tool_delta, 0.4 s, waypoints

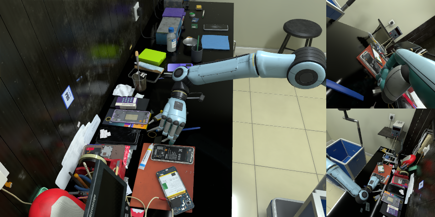R 1 783 627, -33 85 -41, 1 -43 -90, 0, tips 25 52 95, 21 56 148, 7 52 89, -12 48 79, -27 46 71. Camera 801, -3 69 72, 100 4 0

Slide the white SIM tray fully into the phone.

R500504502t500500500i499502501m500500500r500500500l500500500
